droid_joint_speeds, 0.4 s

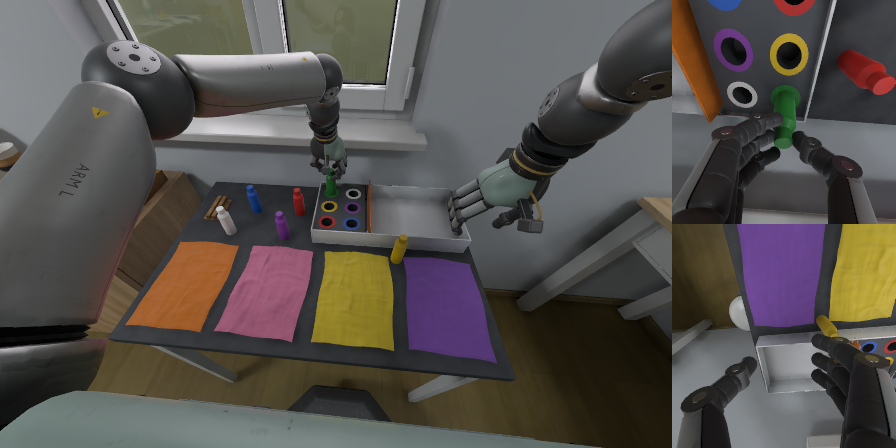R joints 149 45 -130 125 -70 25 73, 467 -248 231, 17 0 -98, 1 100 0, 62, tips 0 -41 145, 23 39 146, 0 39 146, -23 39 146. L joints 111 7 -119 62 -64 16 57, 735 75 142, 32 -2 -95, 1 100 -2, 16, tips 0 17 145, 23 -10 146, 0 -17 147, -23 -10 146. Torso joints 605. Base. Head 5 48. Camera 134 6 570, 66 6 -75, 9 -100 0

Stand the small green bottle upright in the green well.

[0.00, 0.00, 0.00, 0.00, 0.00, 0.00, 0.00, 0.50, 0.000, 0.000, 0.000, 0.000, 0.000, 0.000, 0.000, 0.000, 0.000, 0.000, 0.000, 0.000, -0.04, 0.00, 0.00, 0.01, 0.02, -0.04, 0.01, 0.99, 0.000, 0.001, 0.000, 0.000, 0.000, 0.000, 0.000, 0.002, 0.000, 0.000, 0.000, 0.000, 0.000, 0.000, 0.000, 0.000, 0.00, 0.00]
